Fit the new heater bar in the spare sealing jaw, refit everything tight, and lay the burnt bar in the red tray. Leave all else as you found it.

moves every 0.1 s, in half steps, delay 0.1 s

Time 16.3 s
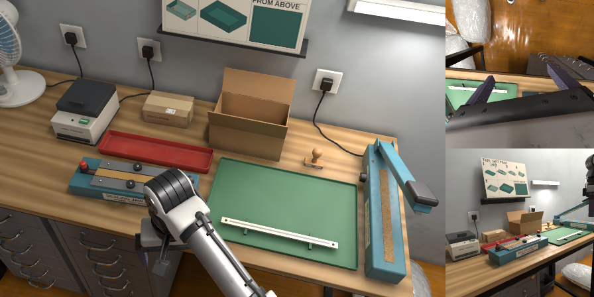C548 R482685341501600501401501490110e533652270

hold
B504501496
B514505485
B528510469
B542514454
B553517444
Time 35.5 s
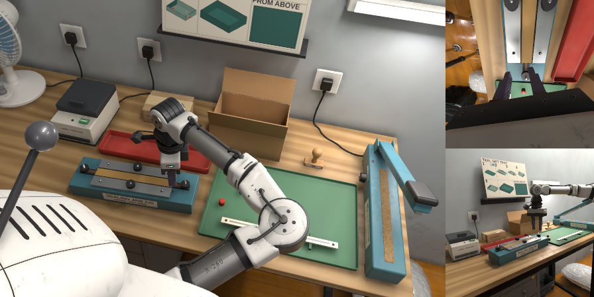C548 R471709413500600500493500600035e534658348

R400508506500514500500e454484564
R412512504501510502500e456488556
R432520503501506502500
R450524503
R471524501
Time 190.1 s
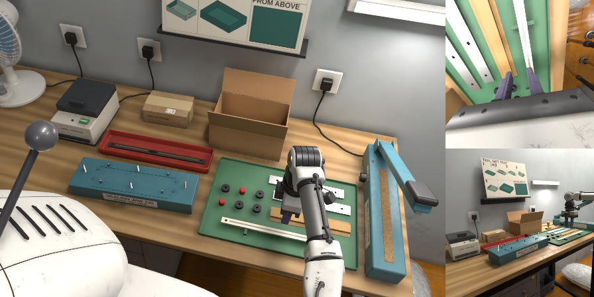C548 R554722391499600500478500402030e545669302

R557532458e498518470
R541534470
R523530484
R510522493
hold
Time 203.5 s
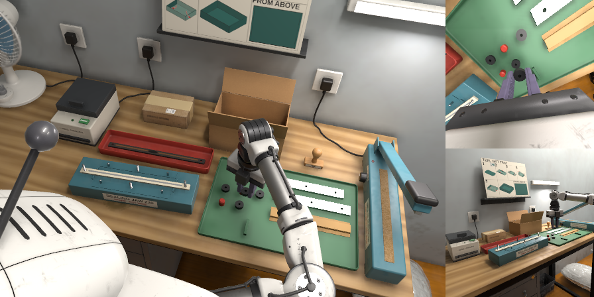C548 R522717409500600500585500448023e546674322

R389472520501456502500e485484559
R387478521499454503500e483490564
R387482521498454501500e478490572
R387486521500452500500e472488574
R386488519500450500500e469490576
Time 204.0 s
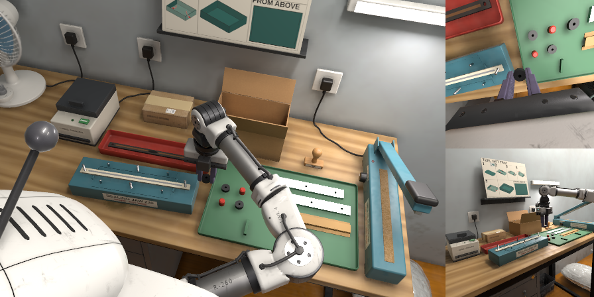C548 R494710413500600500599500484023e541667338

R386490519501450502500e463494579
R387492521501450502500e458496581
R387494521501452502500e452496582
R387494521500452500500e446498583
R386496519500452500500e438498582
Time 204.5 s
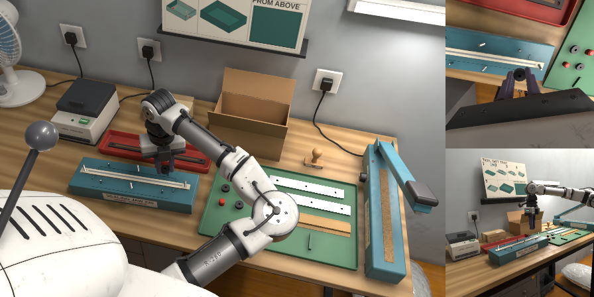C548 R465707418500600500596500527023e531665358

R386500519500454500500e434498578
R387502521501456502500e427500577
R387504521501456502500e424502572
R387506521501458502500e418500568
R389508520500462500500e415502563
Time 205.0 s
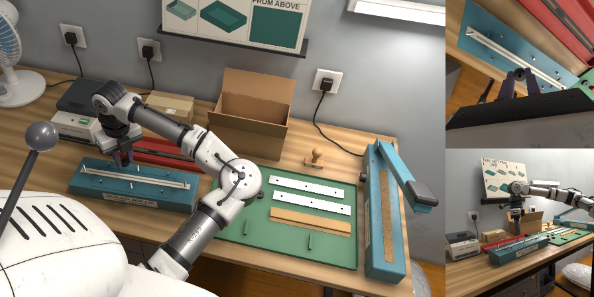C548 R436707422500600500578500563023e514665377

R395510519500470500500e418504555
R407514515501476502500e426506544
R426518513501486502500
R446520509
R468520507
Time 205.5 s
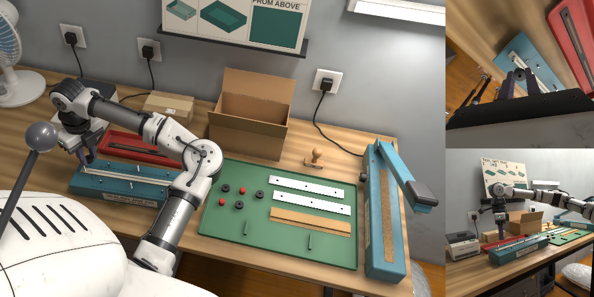C548 R412710426500600500560500580023e494666390

R486516503
R496510500
hold
hold
hold
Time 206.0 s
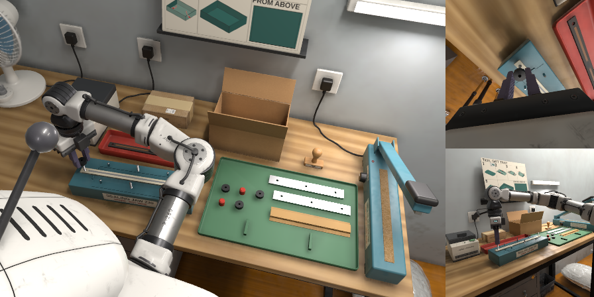C548 R407713427500600500560500580023e490668392

hold
R500502500
hold
R499506498
R501508497
R502512499
R501512502
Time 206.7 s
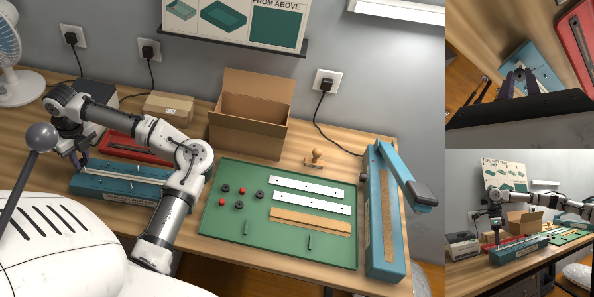C548 R407715427500600500560500580023e490669392

R500516500
R500500500
hold
hold
hold
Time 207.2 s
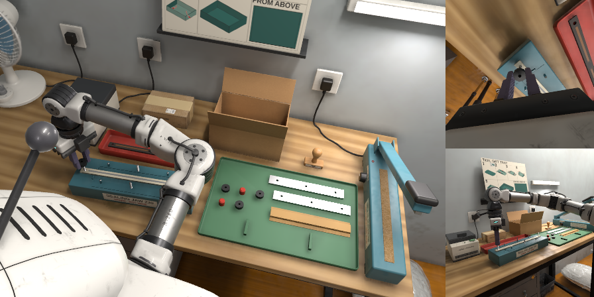C548 R407715427500600500560500580023e491669392

R500500500
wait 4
R500504500
R500508500
R500514500
R500518500
R500500500
R500500500
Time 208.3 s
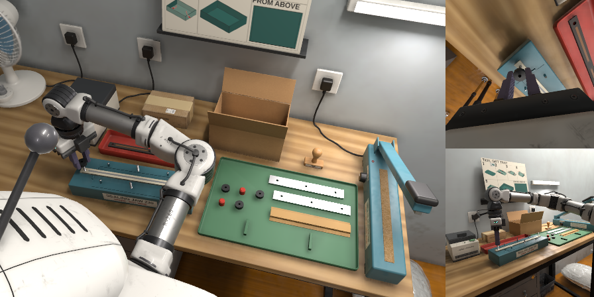C548 R407715427500600500560500580023e491669392

hold
hold
hold
hold
R500502500
R501504502
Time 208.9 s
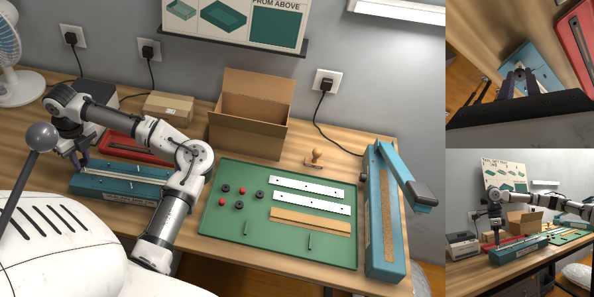C548 R407715427500600500560500580023e490670392

R498504501
hold
R496500497
R500498496
hold
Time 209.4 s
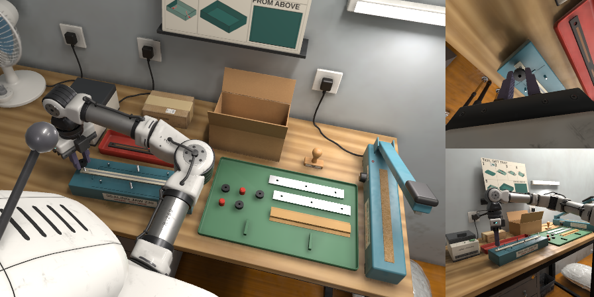C548 R407715427500600500560500580023e490670393

R502498495
R503500496
R504500498
hold
R503500501
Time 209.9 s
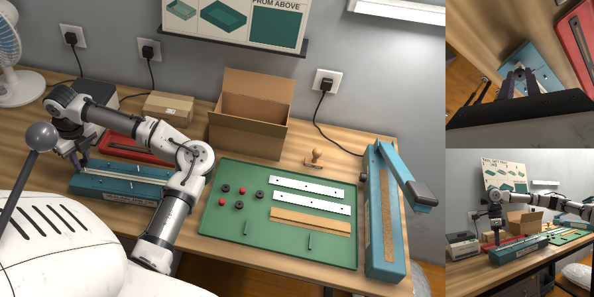C548 R407715427500600500560500580023e491670392

R501500502
hold
R500500500
R499500498
hold
hold
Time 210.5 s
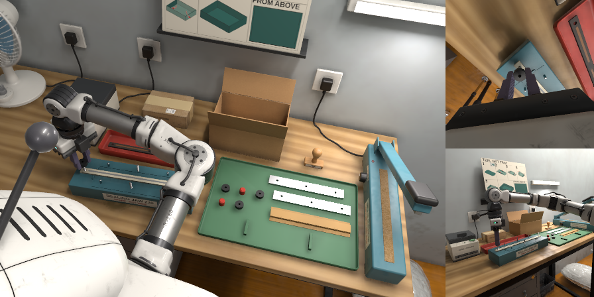C548 R407715427500600500560500580023e491670392

hold
R499502498
R499506498
R499510498
R502514499
R502514499
R501514497
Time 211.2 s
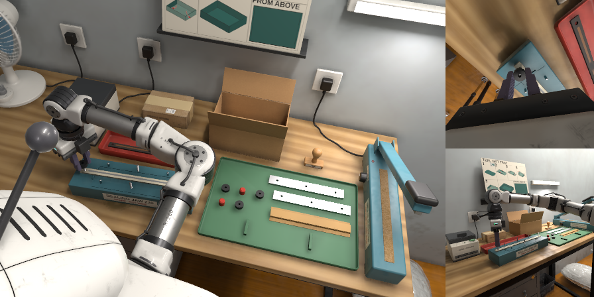C548 R407717427500600500560500580023e491671393

R499514498
R499514498
R499514498e500500500
R499512498
R501512497
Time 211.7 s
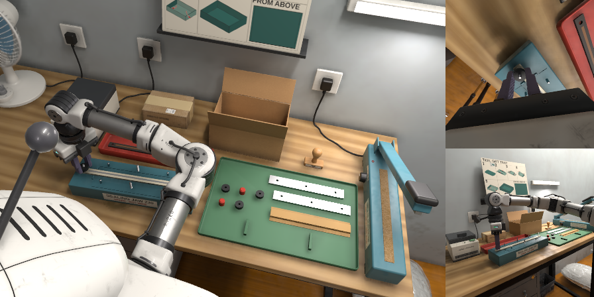C548 R407720427500600500560500580023e491672393

hold
R500500500500500500500
hold
hold
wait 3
R501502497500544500490
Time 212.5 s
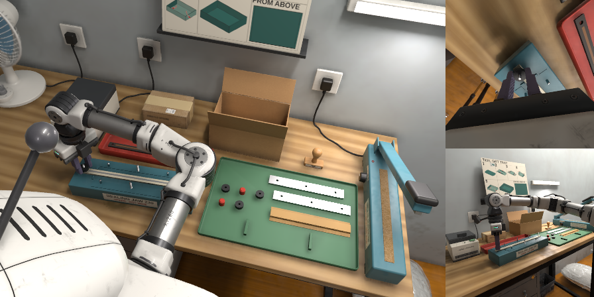C548 R407721427500600500560500580023e491672393

R501502497499590498500e501486497
R501502497499616498500
R501502497499618498500e500478496
R501502497499618498500
R501502497499618498500e499476494
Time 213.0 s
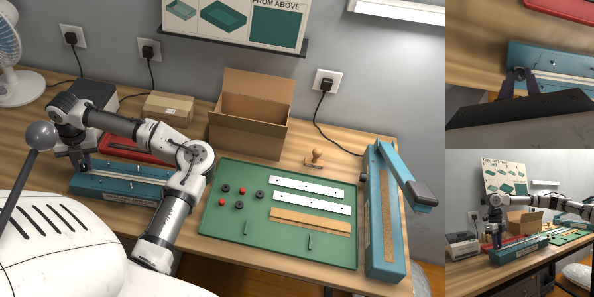C548 R407721427500600500599500513023e491670392

R501502497499618498500
R503502496499618498500e499474494
R503502496499618498500e499474494
R503502496497618499500e496470493
R501502497497618499500
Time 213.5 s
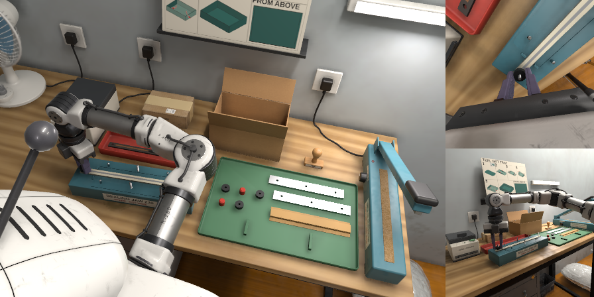C548 R407721427499600501564501423023e491664391

R501502497497620499500e494470492
R501502497497620499500e496488497
R500502496497618499500e498500501
R500502496497618499500
R500502496497618499500e498500501
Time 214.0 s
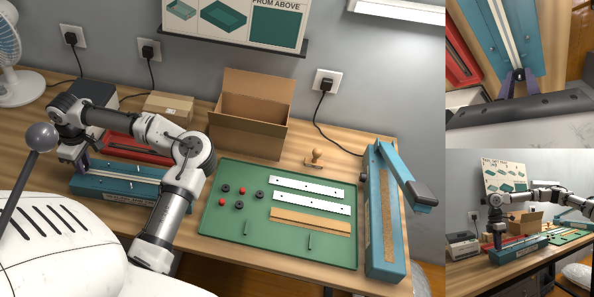C548 R407721427499600501468501405023e491659389

R500502496497618499500e499506503
R500502496497618499500
R500502496497618499500e500512504
R500502496497618499500
R500502496497618499500
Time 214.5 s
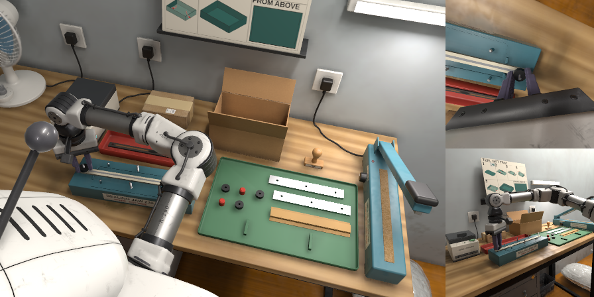C548 R407721427500600501403500477023e491659389

R500502496497618499500e497494499
R499502498497618499500e498502501
R499502498497618499500
R499502498497618499500e498502501
R499502498499618498500e501506502
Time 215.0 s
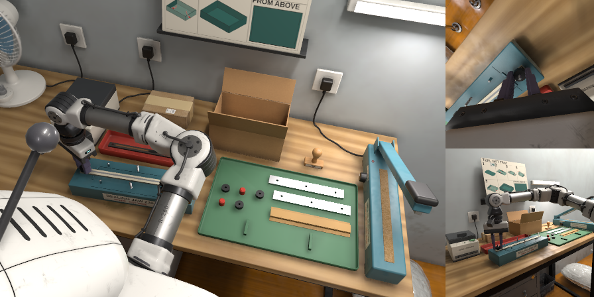C548 R407721427500600501429500571023e490659389

R499502498499618498500
R499502498499612498510
R499502498498574501509e496482496
R499502498498524501500
R501502497500462500500
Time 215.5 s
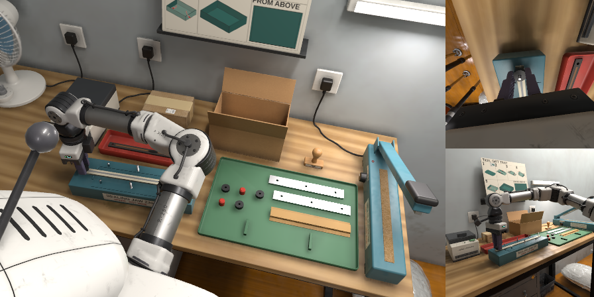C548 R407721427500600500505500600023e490657389

R502502499500412500500
R502500499500386500500e506530508
R500500500498380501500e504526507
R500500500500380500500
R500500500500380500500e501524506
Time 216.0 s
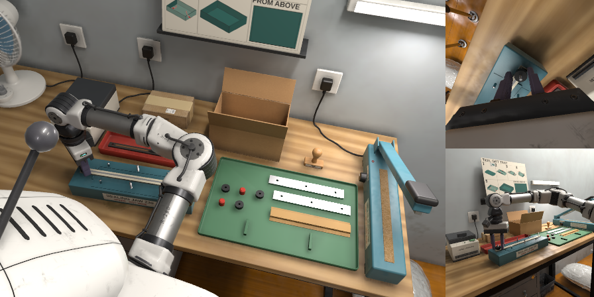C548 R407721427500600500431500573032e491662390

R500500500500380500500
R500500500498380501500e501524506
R500500500498380501500
R500500500501380502500e500518504
R500500500501380502500
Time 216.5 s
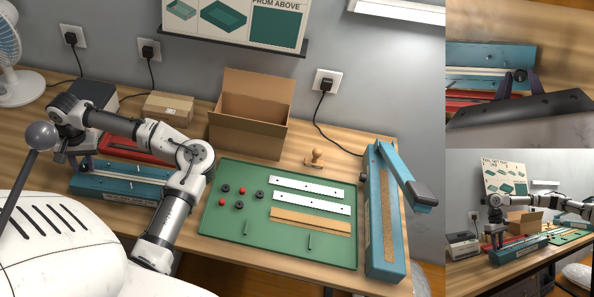C548 R407721427500600500403500478032e491669392

R500500500500380500500e497514504
R498500501500382500500
R500500500500380500500e497514504
R500502500498380501500
R500500500500380500500e499514503
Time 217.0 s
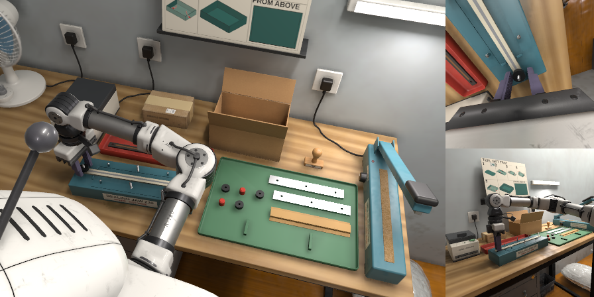C548 R407721427500600500470500405032e491673393

R500500500501380502500
R500500500501380502500e503514501
R500502500498380501500
R500500500500380500500e495506503
R499500498500380500500
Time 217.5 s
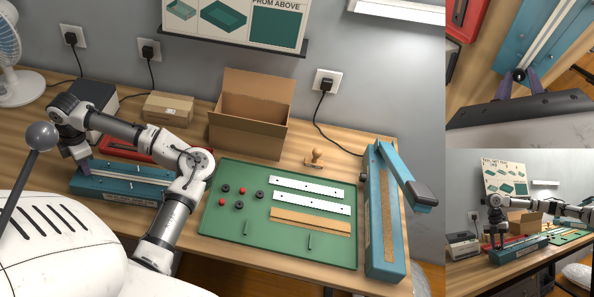C548 R407721427500600499567499426032e491678394

R500500500501380502500e498506501
R500500500499380503500
R501500502500382500500e498500501
R500500500500380500500e499478498
R500500500501380502500e501478497
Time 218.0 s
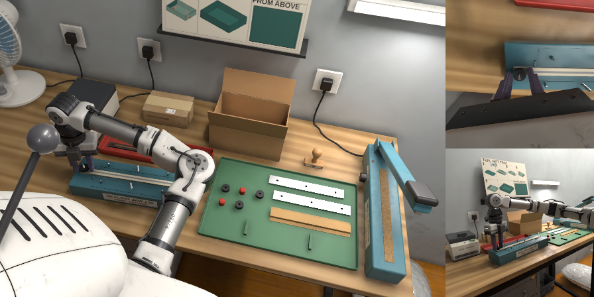C548 R407721427500600500598500520032e490680394

R502500499499380503500
R500500500499388503500e503514501
R498500501500426500500
hold
hold
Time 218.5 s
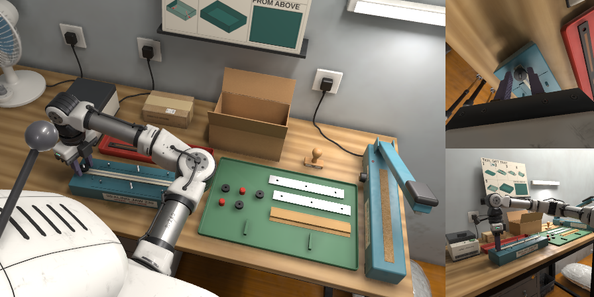C548 R407721427500600500550500586032e491679394

R502500499500500500500
hold
hold
R500500500500502500485
R498498501500510500500
R498498501500548500500
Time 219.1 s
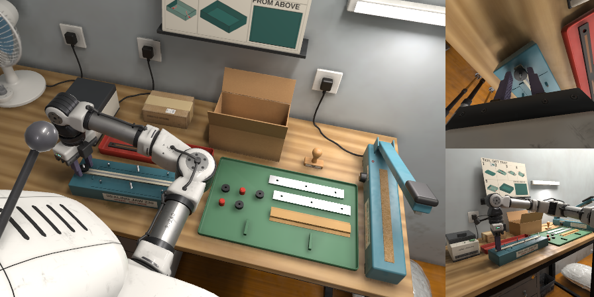C548 R407721427500600500550500587032e491679394

R498500496500588500500e499486498
R499500498500614500500
R499500498500620500500e499482498
R499500498499620498490
R499500498499620498500e501484497
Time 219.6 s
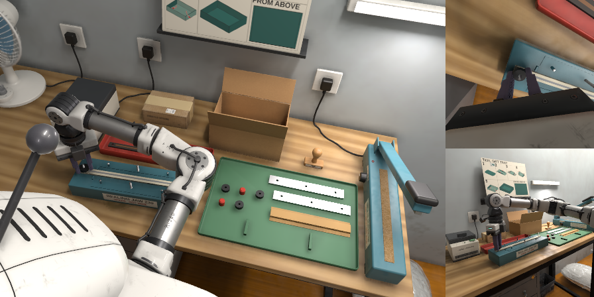C548 R407721427500600500595500532024e491676393

R499500498499620498500
R499500498499620498500e503482496
R500500500499620498500
R502500499499620498500e498476496
R502500499498620496500
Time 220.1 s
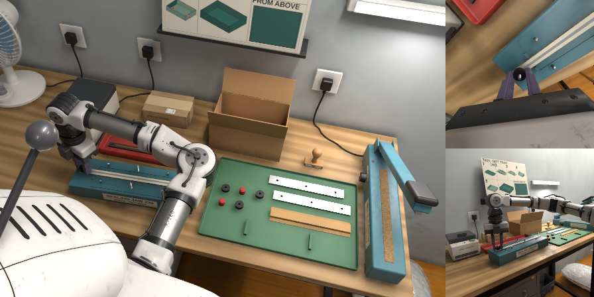C548 R407721427499600500576501435024e491673393

R501500497498620496500e497474495
R501500497498620496500
R501500497499618498500e497474495
R503500496497618499500
R503500496497620499500e499474494
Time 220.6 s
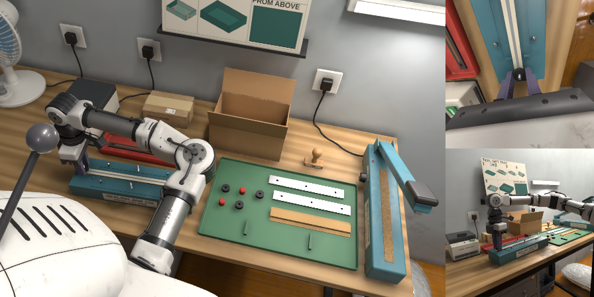C548 R407721427500600501483501401024e491667391

R503500496497620499500
R502500495497620499500e497476495
R502500495497620499500
R502500495497620499500e494470492
R502500495497620499500e498488496
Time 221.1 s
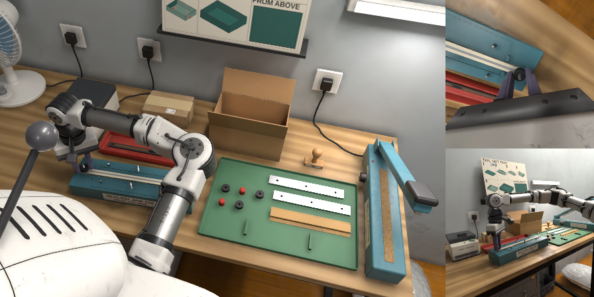C548 R407721427500600501406500465024e491661390

R500500496497618499500
R500500496497618499500
R500500496497620499500e501508502
R500500496499620498500
R500500496499620498500
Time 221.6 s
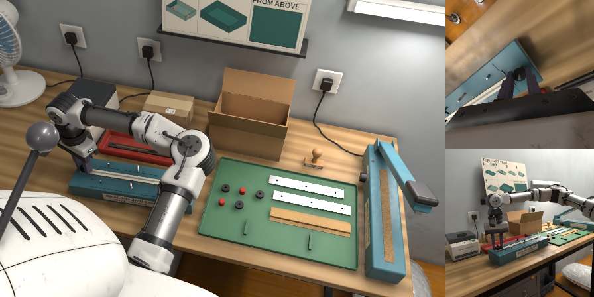C548 R407721427500600501422499562024e490659389

R498500496499620498500
R498500496499612498510e493476495
R498500496498574501508
R498500496498524501500
R498500496498460501500
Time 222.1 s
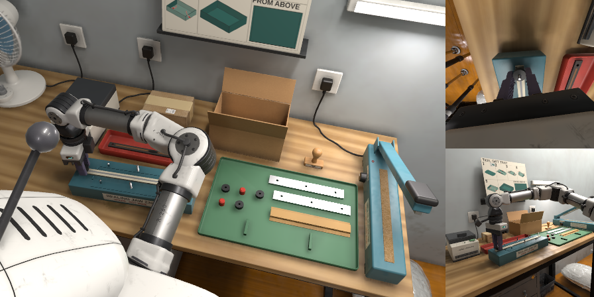C548 R407721427500600501503499600024e490656388

R500500500500412500500e501518506
R501500502500386500500
R501500502500380500500e504526507
R500500500500380500500
R500500500500380500500e504526507
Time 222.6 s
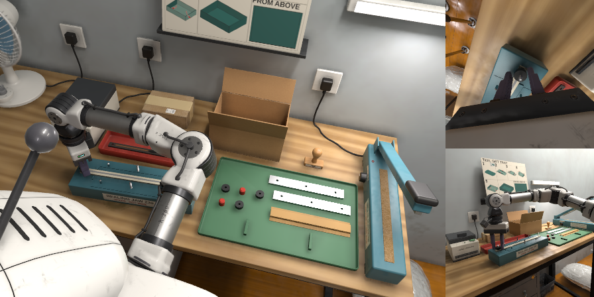C548 R407721427500600500439500580032e491661390

R500500500498380501500
R500500500498380501500e501522506
R500500500498380501500
R499500498501380502500e502520504
R500502500501380502500
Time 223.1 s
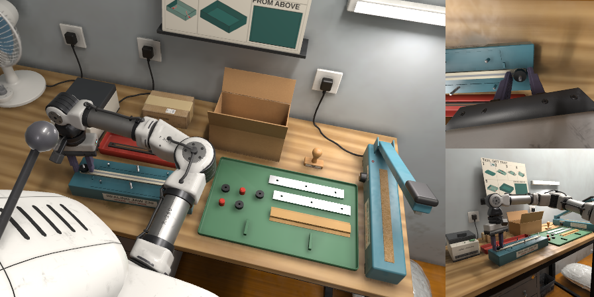C548 R407721427500600500401500488032e491667392

R500500500501380502500e500520504
R500500500500380500500
R498500501500380500500e497512504
R500500500500380500500
R500500500500380500500e499514503
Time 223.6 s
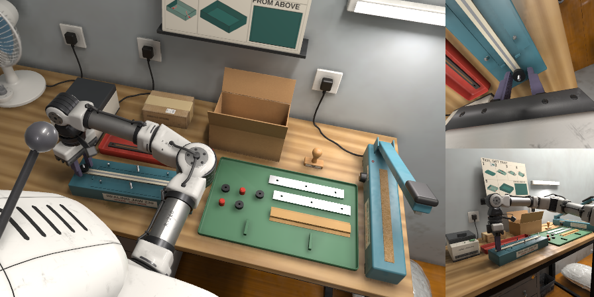C548 R407721427500600500460500408032e491673393

R499500498500380500500
R500500500500380500500e499514503
R500500500499380503500
R500500500499382503500e498508501
R500500500500382500500
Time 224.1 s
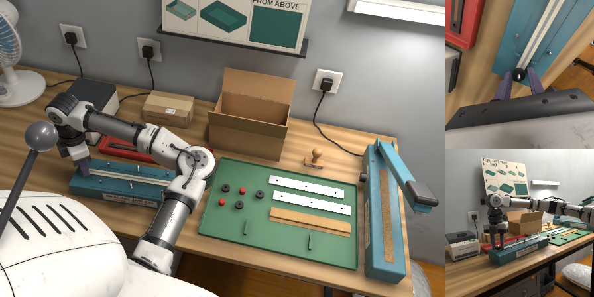C548 R407721427500600500559500419032e491677393

R500500500500380500500e495508503
R500500500501380502500
R500502500501380502500e501512502
R500502500500380500500
R500498500500380500500e495504503
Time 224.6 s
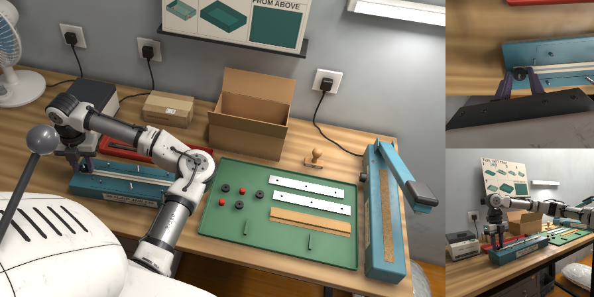C548 R407721427500600500600500509032e491680394

R500500500498380501500
R500500500499388503500e498504501
R500500500501426502500
hold
R500500500500494500500
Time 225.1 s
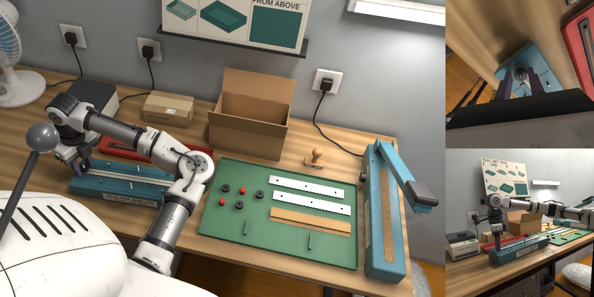C548 R407721427500600500552500585032e490681394

hold
hold
hold
R500498500500502500484
R500498500500510500500
R500498500500548500500
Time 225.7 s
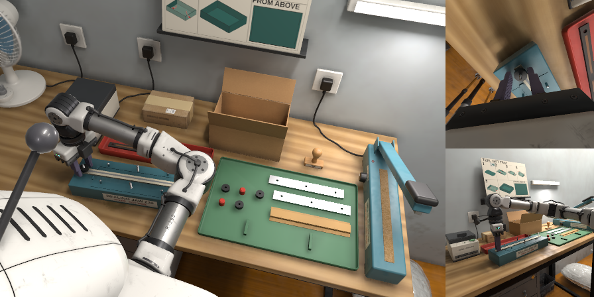C548 R407721427500600500550500587032e490681394

R500500500500590500500e506468495
R501500502499614498500e505454493
R499500498499618498500
R499500498499620498500e503482496
R499500498501620497500e504480496
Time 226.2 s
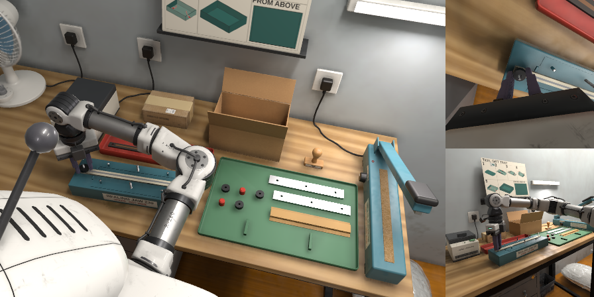C548 R407721427500600500595500532025e491676393

R499500498501620497500
R501500497499618498500e500478496
R501500497499620498500
R501500497499620498500e498480496
R501500497499620498500e498478496
